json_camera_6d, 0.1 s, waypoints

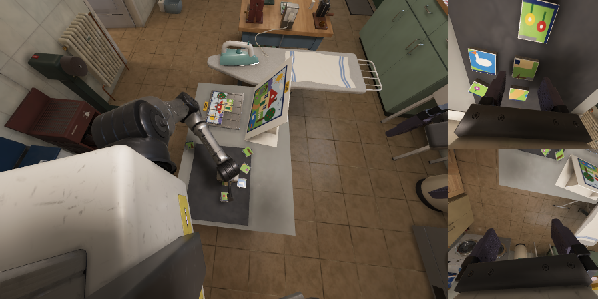R 317 13 236, 0 36 93, -26 -90 35, 94. L 16 144 753, 0 36 93, -100 -8 3, 60. Base. Head 75 69. Camera 813, 0 -36 -93
{"right": {"position": [0.317, 0.013, 0.236], "rotation": [-0.966, 0.241, -0.093, -0.259, -0.900, 0.350], "gripper": 0.094}, "left": {"position": [0.016, 0.144, 0.753], "rotation": [-0.088, 0.929, -0.358, -0.996, -0.082, 0.031], "gripper": 0.060}, "base": [0.000, 0.000, 0.000], "head": [1.309, 1.199]}

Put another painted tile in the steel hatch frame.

{"right": {"position": [0.316, 0.014, 0.236], "rotation": [-0.966, 0.241, -0.093, -0.259, -0.901, 0.350], "gripper": 0.094}, "left": {"position": [0.015, 0.153, 0.756], "rotation": [-0.089, 0.929, -0.360, -0.996, -0.084, 0.030], "gripper": 0.060}, "base": [0.000, 0.000, 0.000], "head": [1.309, 1.197]}
